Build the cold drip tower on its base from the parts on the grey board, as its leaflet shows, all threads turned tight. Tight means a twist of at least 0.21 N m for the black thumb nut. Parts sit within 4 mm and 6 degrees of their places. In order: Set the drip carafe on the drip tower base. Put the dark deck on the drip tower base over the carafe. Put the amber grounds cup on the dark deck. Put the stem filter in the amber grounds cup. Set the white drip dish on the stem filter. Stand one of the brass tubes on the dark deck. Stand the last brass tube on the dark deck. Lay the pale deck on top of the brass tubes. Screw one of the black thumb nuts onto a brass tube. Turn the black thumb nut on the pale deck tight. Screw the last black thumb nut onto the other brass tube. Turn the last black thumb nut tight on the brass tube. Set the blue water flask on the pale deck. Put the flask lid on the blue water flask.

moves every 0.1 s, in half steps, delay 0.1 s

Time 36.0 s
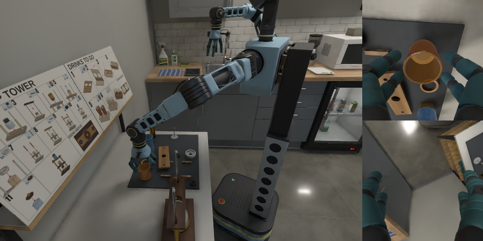C529 R553556571500600500445500416112t519434631i519566631m481566631r481434631e625503597 L450656419500600500400500502059t518538631i519462631m481462631r481538631e510556402

hold
hold
hold
Lt500494500i500506500m500506500r500494500
Lt500497500i500502500m500502500r500498500
Lt500495500i500507500m500507500r500493500
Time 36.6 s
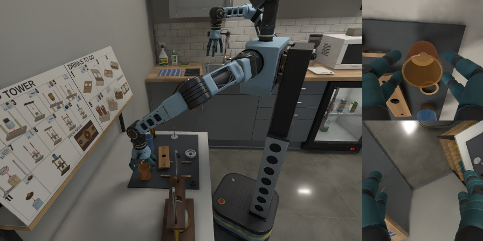C529 R553556571500600500445500416112t519434631i519566631m481566631r481434631e625503597 L450657419500600500400500503058t518537631i519463631m481463631r481537631e510557402

Lt500496500i500504500r500496500
Lt500495500i500505500m500505500r500495500
Lt500495500i500505500m500505500r500495500
Lt500495500i500505500m500505500r500495500
Lt500499500i500502500m500502500r500498500
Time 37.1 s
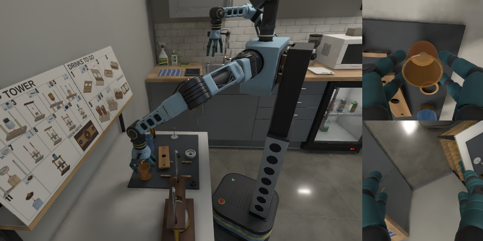C529 R553556571500600500445500416112t519434631i519566631m481566631r481434631e625503597 L450657419500600500400500503044t518530631i519470631m481470631r481530631e510557402

Lt500497499i500505499m500505499r500495499
Lt500494499i500510498m500511498r500490498
L502494501t500491498i500513497m500514497r500487497
L502480501t500492498
L502462500
L504436499500502500500
L507414494500506500500
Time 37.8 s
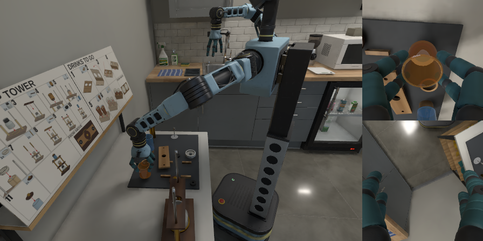C529 R553556571500600500445500416112t519434631i519566631m481566631r481434631e625503597 L450653419500600500400500503038t518527630i519473631m481472631r481528631e511556401

L516402473500520500500
L526400448500534500500
L537408425500546500500
L544416411500554500500e577490446
L549422404500558498500e581500451
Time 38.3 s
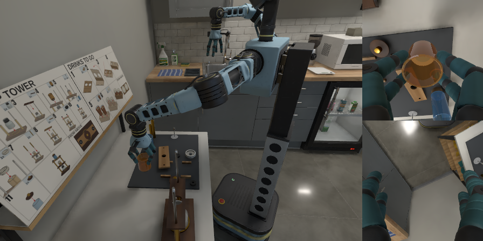C529 R553556571500600500445500416112t519434631i519566631m481566631r481434631e625503597 L454634410499600500403499523038t518527630i519473631m481472631r481528631e521550391

L552428401500560498500
L553432398500558498500
L557438397500552498500
L563448396500538498500
L572460398500524498500e575500478
